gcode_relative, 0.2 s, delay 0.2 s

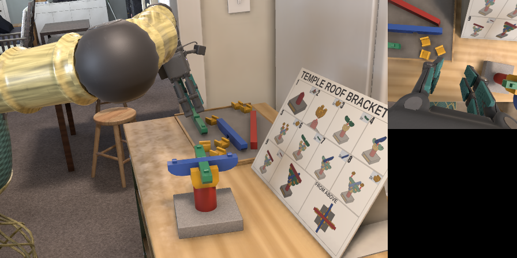R 674 -123 194, 28 -9 -96, -27 -96 1, 48. Camera 401 -1163 560, 23 90 -38, 96 -28 -7

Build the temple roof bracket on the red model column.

G91 G1 X15.7 Y33.5 Z-34.8 A0.0 B0.1 C-0.8 S47.7
